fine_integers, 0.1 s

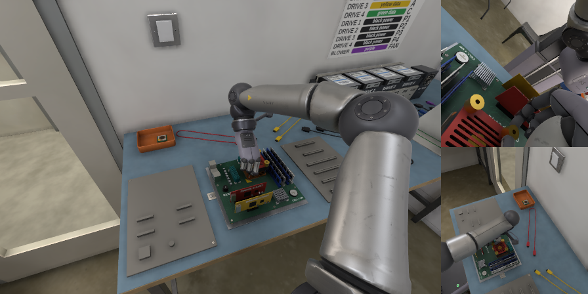R 402 -299 57, 0 0 -100, -93 37 0, 4, tips 15 27 90, 15 49 91, 5 36 55, -9 35 49. Base. Head -30 42. Camera 123 -43 476, 64 -37 -67, -50 -87 0
40199,-29919,5667,17641,-25980,62,372,1468,2657,8958,1545,4934,9134,530,3644,5477,-883,3464,4924,0,0,0,-5247,7324

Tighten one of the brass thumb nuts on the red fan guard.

40363,-29967,5685,10599,-29556,44,0,1571,3609,8506,1791,3833,8480,530,3745,5300,-882,3532,4757,-8,-14,-1,-5269,7324
